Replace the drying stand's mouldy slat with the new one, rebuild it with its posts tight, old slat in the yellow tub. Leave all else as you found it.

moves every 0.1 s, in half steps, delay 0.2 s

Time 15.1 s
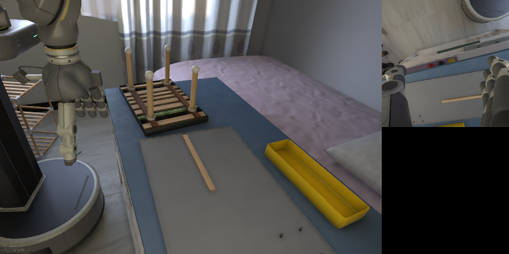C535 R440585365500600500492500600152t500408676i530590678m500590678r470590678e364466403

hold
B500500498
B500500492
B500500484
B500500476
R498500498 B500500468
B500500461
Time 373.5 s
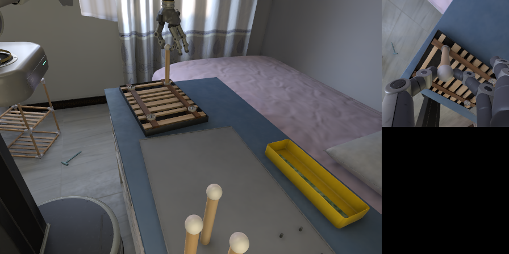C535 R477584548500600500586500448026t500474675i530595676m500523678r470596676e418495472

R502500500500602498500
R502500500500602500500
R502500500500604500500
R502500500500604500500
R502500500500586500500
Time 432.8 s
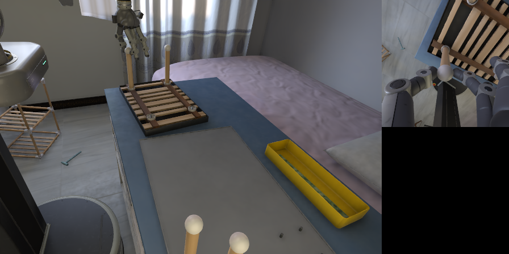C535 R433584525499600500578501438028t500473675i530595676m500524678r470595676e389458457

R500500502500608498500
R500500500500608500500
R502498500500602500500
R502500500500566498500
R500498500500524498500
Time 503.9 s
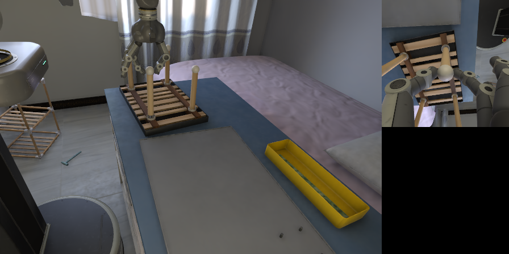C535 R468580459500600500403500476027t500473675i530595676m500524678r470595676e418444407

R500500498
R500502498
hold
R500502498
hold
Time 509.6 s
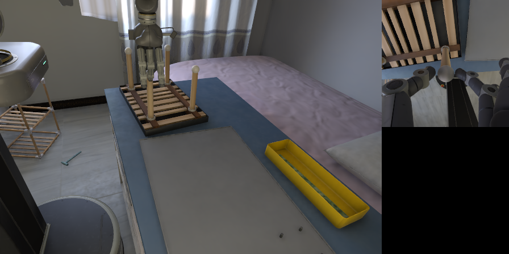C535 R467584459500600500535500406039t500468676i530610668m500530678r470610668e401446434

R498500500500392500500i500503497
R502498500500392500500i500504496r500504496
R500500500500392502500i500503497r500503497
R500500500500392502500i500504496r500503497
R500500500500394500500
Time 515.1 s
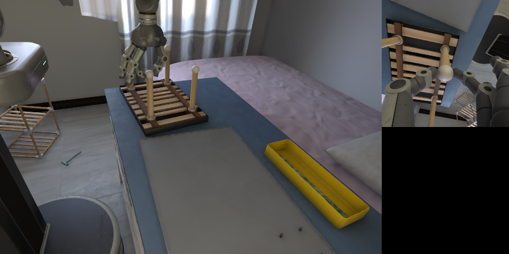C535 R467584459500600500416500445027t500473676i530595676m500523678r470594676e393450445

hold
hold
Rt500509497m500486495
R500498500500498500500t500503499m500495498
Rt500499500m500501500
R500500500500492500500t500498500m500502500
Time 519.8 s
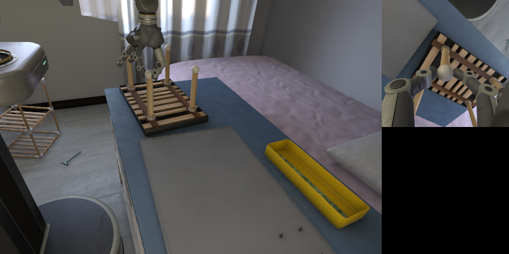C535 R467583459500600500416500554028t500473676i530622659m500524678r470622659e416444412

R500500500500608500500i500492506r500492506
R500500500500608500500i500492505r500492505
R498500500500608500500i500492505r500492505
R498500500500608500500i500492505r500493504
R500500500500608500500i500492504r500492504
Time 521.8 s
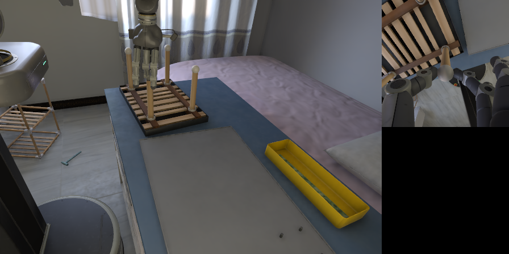C535 R467584459500600500498500400027t500474675i530596676m500524678r470595676e399447437

R500500500500600500500
R500500500500562500500
R500500500500522500500
hold
hold
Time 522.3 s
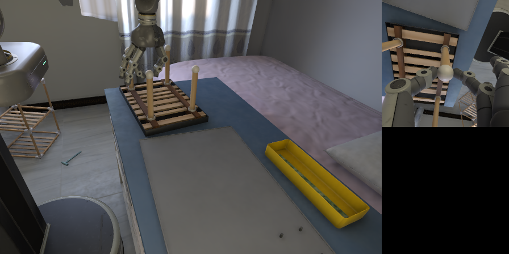C535 R467584459500600500415500448027t500474675i530596676m500524678r470595676e393451446

Rt500506498m500491497
R500500500500498500500t500501500m500499500
Rt500498500m500501500
R500500500500492500500t500497500m500502500
R500500500500454500500t500496500m500503500
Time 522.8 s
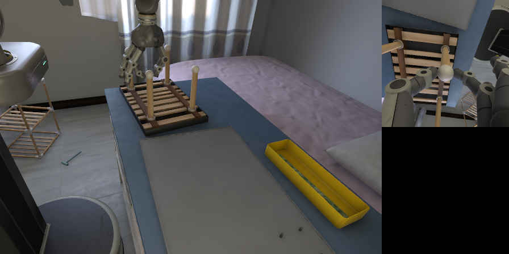C535 R467584459500600500414500449028t500473676i530596676m500525678r470595676e393451446

R500500500500414500500t500495500i500508496m500506500r500509496
R500498498500396500500i500517490r500519490
R500498498500392500500t500498500i500522486m500503500r500520488
R500500500500392500500r500516489
R500500500500392500500i500512491r500512491
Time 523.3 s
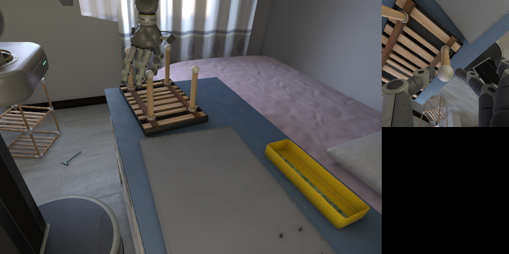C535 R467584459500600500464500407040t500467676i530607670m500531678r470608670e397448440

R500500500500392500500i500508494r500508493
R500500500500392500500r500505496
R500500500502392502500
R500500500500392502500i500501499
R500498500500392500500
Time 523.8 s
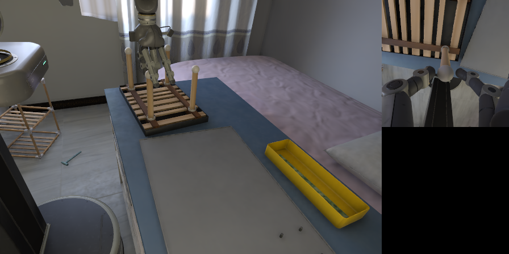C535 R467584459500600500554499416041t500467676i530624658m500531678r470623658e402445432

R500498500502392500500
R500500498500392500500
R500500498500394500500
R498500500500394500500
R500500500500392500500
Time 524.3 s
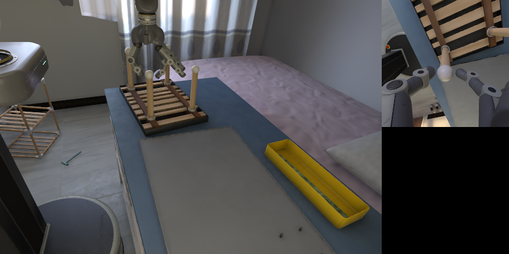C535 R467584459500600500599500515041t500467676i530625657m500531678r470625657e407444425

R500500500500392502500
R500500500500392502500
R500500500500392500500
R500500500500392500500e510500486
R500500498500394500500
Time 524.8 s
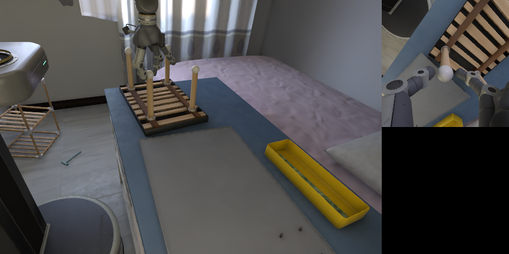C535 R467584459500600500537500593041t500467676i530625657m500531678r470625657e411444419

R500500500500394500500
R500500500500392500500
R500500500500392500500
R500500500500392500500
R502500500500400500500
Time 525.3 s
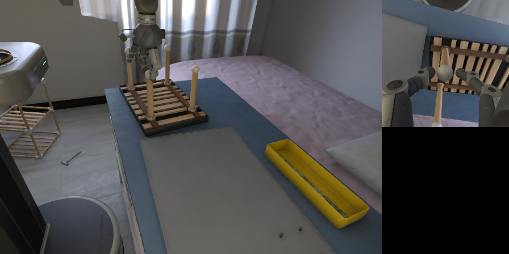C535 R467584459500600500447500585041t500467676i530625657m500531678r470625657e415444414

R502500498500440500500
R500500500500480500500
hold
hold
Rt500504500m500495500
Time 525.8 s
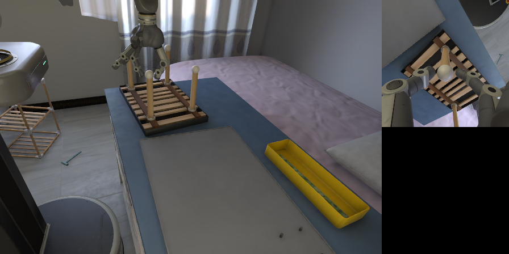C535 R467584459500600500405500531041t500467676i530625657m500531678r470624657e418445410

R502498498t500505500m500494500
Rm500494500
Rt500505500m500494500
Rt500505500m500499499
R500500500500508500500t500502499m500495498
R498500500500546500500t500505498i500495504m500488496r500497502
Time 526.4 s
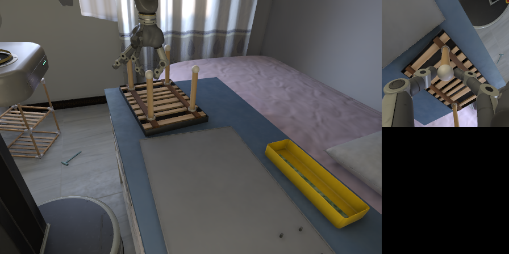C535 R467584459500600500405500532032t500471676i530625657m500526679r470624657e418445410

R498500500500588500500t500509497i500493506m500482494r500493506
R500500500500606500500t500511497i500493506m500482494r500493506
R500500500500608500500i500492506r500492506
R500500500500608500500t500511496i500492506m500483494r500492506
R500500500500608500500i500492506r500492506
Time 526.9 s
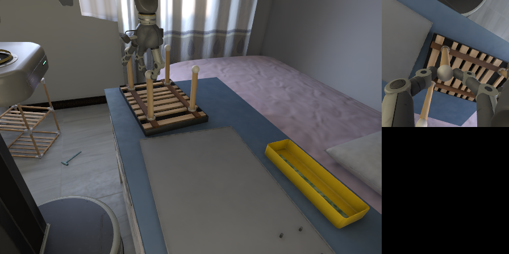C535 R467584459500600500436500577027t500473676i530619662m500524678r470619662e416444413

R500500500500608500500i500492505r500492505
R500500500500608500500i500492505r500492505e481498526
R500500500500608500500i500493504
R500500500500608500500i500493504r500494503
R500500500500608500500
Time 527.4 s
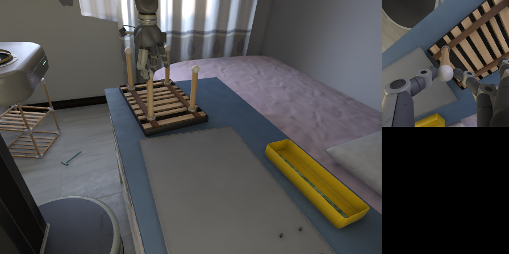C535 R467584459500600500524500597027t500473675i530607670m500524678r470607670e412444418

R498500500500608500500i500496502r500495502
R498500500500608500500i500497501r500495502
R500500500500608500500i500497501r500495502
R500500500500608500500i500497501
R500500500500608500500
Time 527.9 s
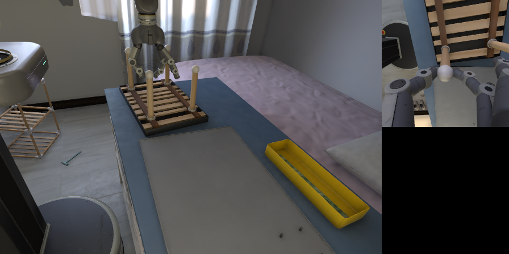C535 R467584459500600500596500528027t500473675i530599675m500524678r470599674e408444424

R500500500500610500500
R500500502500608500500
R500500502500608500500
R500500500500608500500
R500500500500608500500
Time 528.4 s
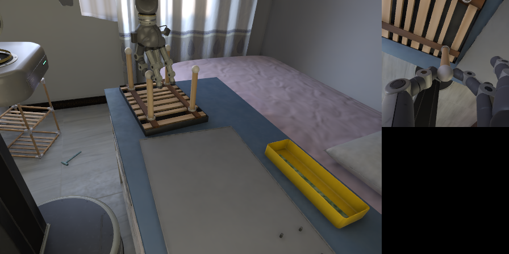C535 R467584459500600500565500424027t500473675i530596676m500524678r470595676e403445430

R500500502500608500500e477512536
R500500500500608500500
R500500500500608500500
R500500500500608500500
R500498500500600500500
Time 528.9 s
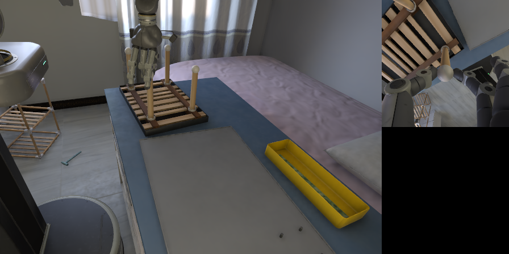C535 R467584459500600500467500406027t500473675i530596676m500524678r470595676e398448439

R500500500500562500500
hold
R500498500500502500500
hold
hold
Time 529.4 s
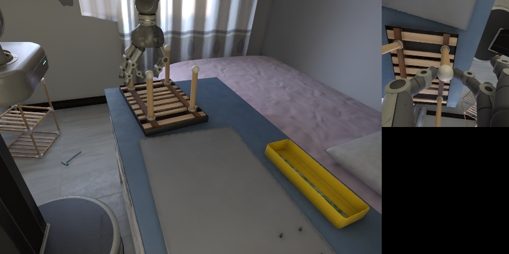C535 R467584459500600500414500449027t500473675i530596676m500524678r470595676e393451446

Rt500508497i500499500m500487496
Rt500503499m500496499
Rt500499500i500501500m500501500
R500500500500492500500t500498500i500501500m500502500
R500500500500454500500t500497500m500503500
R500500500500412500500t500496500m500503500
R500500498500394500500m500503500
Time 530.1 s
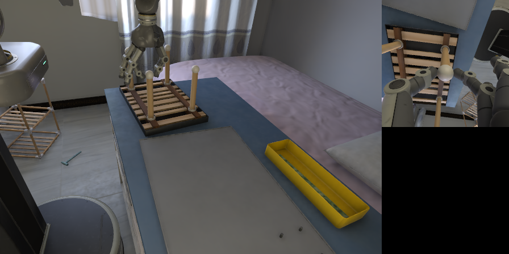C535 R467584459500600500415500447031t500472675i530596676m500526678r470595676e393451446

R500500498500392500500i500508496m500503500r500508496
R500498500502392500500i500517490r500516491
R500498500502392500500t500499500i500519489r500517490
R500500500500392500500i500516489r500516490
R500500500500392500500i500512491r500512492
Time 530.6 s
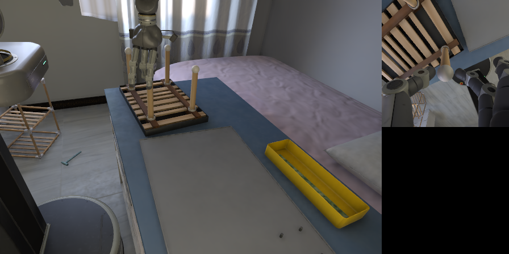C535 R467584459500600500494500400039t500468675i530604672m500530678r470603672e399447436

R500500500500394500500i500505496r500510492
R500500500500394500500i500508493r500506495
R500500500500392500500i500504496r500504496
R500498500500392500500
R500500500500392502500i500501499
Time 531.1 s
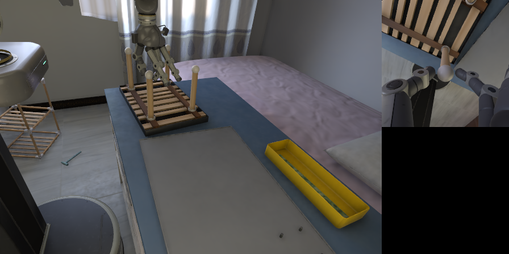C535 R467584459500600500577500436040t500467675i530621660m500531678r470621660e405445429

R500500498500392502500
R500500498500394500500
R498500500500394500500
R498500500500392500500
R500500500500392500500
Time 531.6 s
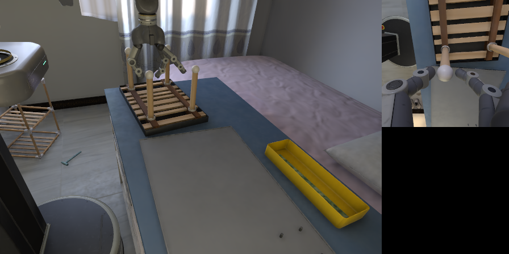C535 R467584459500600500590500544040t500467675i530625657m500531678r470624657e409444422

R502500500500392502500
R500500500500392502500
R500500500500392500500e510500486
R500500498500392500500
R500500500500392500500
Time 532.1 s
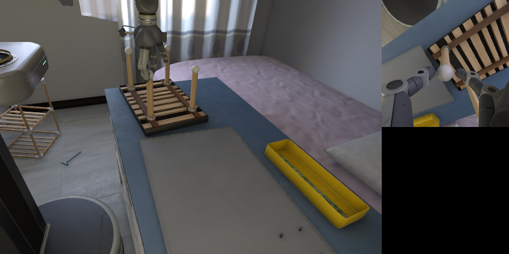C535 R467584459500600500517500598040t500467675i530625657m500531678r470624657e413444416

R500500500500392500500
R500500500500394500500
R500500500500400500500
R500500500500438500500
R502500500500480500500
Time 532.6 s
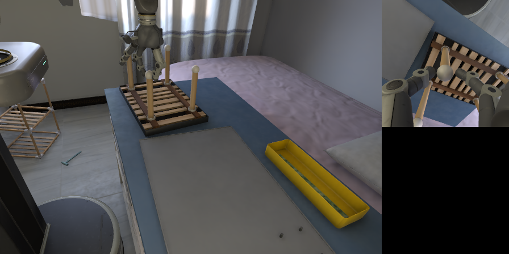C535 R467584459500600500418500557040t500467675i530625657m500531678r470624657e417444411

R500500500
hold
Rt500503500m500496500
R500498498t500504500m500495500
Rt500504500m500495500
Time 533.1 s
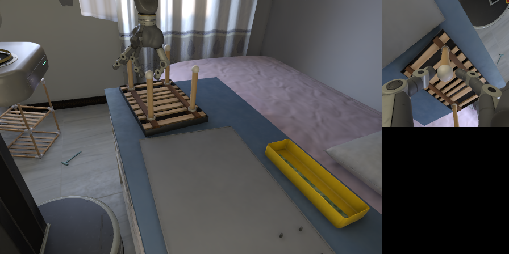C535 R467584459500600500405500532040t500467675i530625657m500531678r470624657e418445410

Rt500504500m500495500
Rt500504500m500495500
Rt500502499m500495498
Rt500510497i500495504m500483494r500497503
Rt500517494i500493506m500472488r500494505
Rt500520493i500493506m500469487r500492506
Rt500520493i500492506r500492506
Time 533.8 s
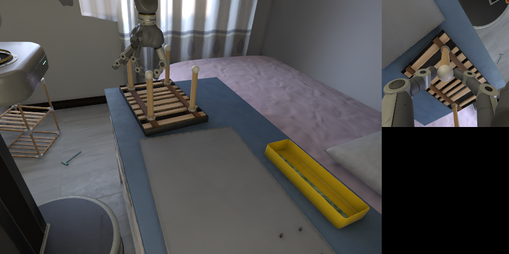C535 R467584459500600500405500532029t500472675i530624658m500524678r470624657e418445410

R500498500500508500500i500492506m500469487r500492506
R500498500500546500500i500492506r500492505
R500498500500586500500i500492505r500492505
R500498500500604500500i500492505m500469486r500492505
R500498500500606500500i500493504r500493504
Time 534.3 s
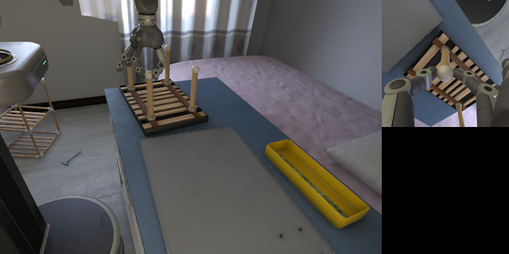C535 R467584459500600500411500546026t500473675i530612667m500523678r470612667e417445410

R500498500500606500500i500493504r500493504
R500498500500606500500r500493504
R500498500500606500500i500496502r500494503
R500500500500606500500i500497501r500494503
R500500500500606500500e481500524
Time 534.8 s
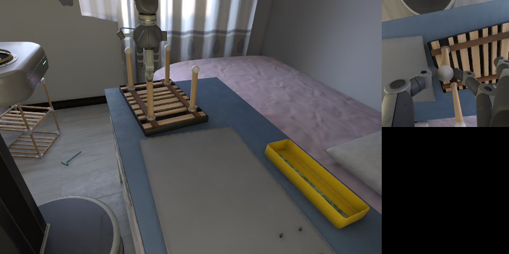C535 R467584459500600500492500600026t500473675i530601674m500523678r470601673e414444416

R500498500500608500500i500497501
R500498500500608500500
R500500500500606500500
R498500500500606500500
R498498500500606500500
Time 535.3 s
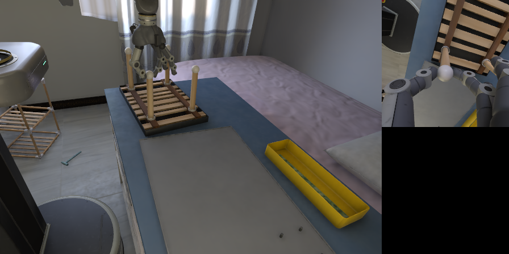C535 R467584459500600500581500558026t500473675i530596676m500523678r470595676e410444421

R500498500500606500500
R500500500498606500500
R498500500500606500500
R498498500500606500500
R500498500500606500500
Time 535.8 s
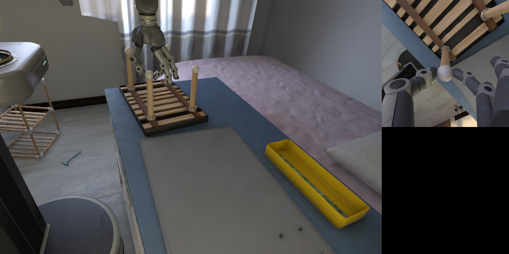C535 R467584459500600500596500470026t500473675i530596676m500523678r470595676e406445427

R500500500500606500500e479508532
R498500500500606500500
R498498500500606500500
R500500500500606500500
R500500500500606500500
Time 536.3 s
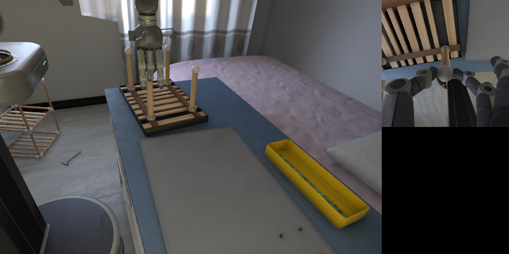C535 R467584459500600500525500403026t500474675i530596676m500523678r470595676e400446435

R500498500500606500500
R500500500500598500500
R500498500500562500500
hold
hold
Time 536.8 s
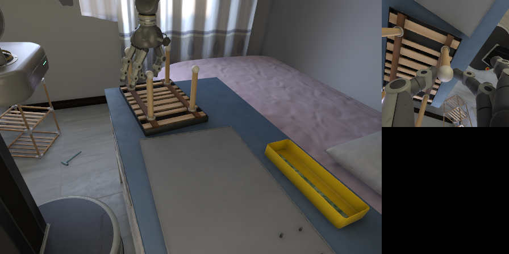C535 R467584459500600500431500428026t500474675i530596676m500523678r470595676e395450444

hold
Rt500510497m500484495
Rt500501500m500499500
Rt500498500m500501500
Rt500497500m500502500
R500486500t500496499m500503499
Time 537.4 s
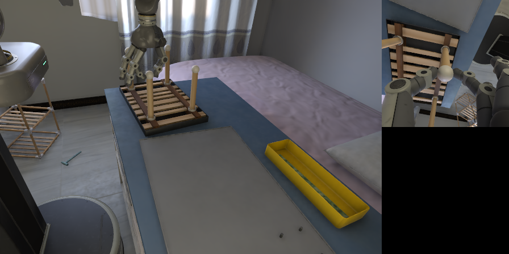C535 R467584459500600500419500441027t500473675i530596676m500524678r470595676e394450445

R500468500t500492500i500508496m500508500r500509496
R500444498t500484500i500516491m500518499r500519490
R502428492t500478501i500517490m500523500r500520488
R511430476t500473501i500516489m500525500r500516489
R521442452t500474500i500513490m500524500r500512491
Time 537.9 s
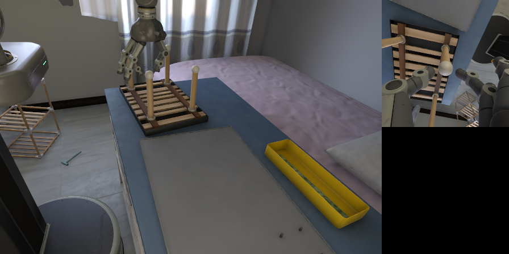C535 R467577459500600500419501441046t500464675i530603672m500534678r470604672e391447441

R534462429t500483500i500510492m500516500r500508493
R540478411r500505496
R542488407r500502498
R538490415i500502499r500504496
R527492439r500503497
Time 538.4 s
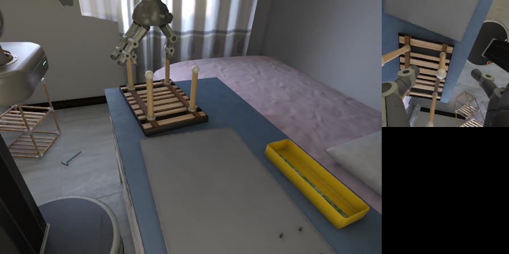C535 R474564444500600501419501441107t500434676i530623658m500565678r470621660e391442430

R517494462r500503497
R508498484r500504496
R502500496
hold
hold
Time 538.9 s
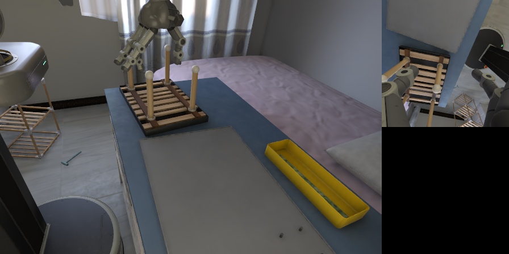C535 R481562429500600501419500441109t500433676i530625657m500566678r470622659e396442427

hold
hold
hold
hold
hold
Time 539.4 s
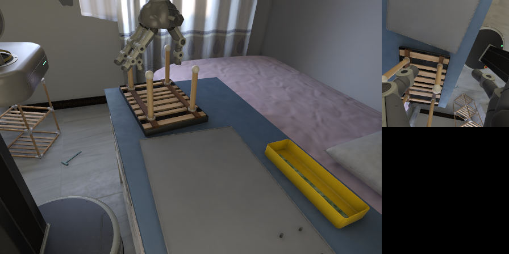C535 R481562429500600500419500441109t500433676i530625657m500566678r470622659e396442427

hold
hold
hold
hold
hold
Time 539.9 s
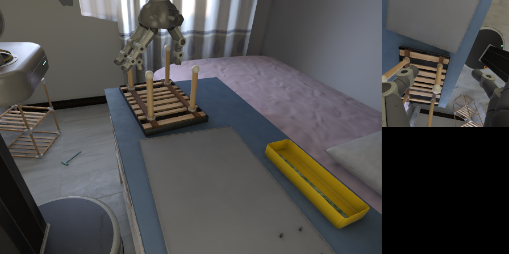C535 R481562429500600500419500441109t500433676i530625657m500566678r470622659e396442427

done
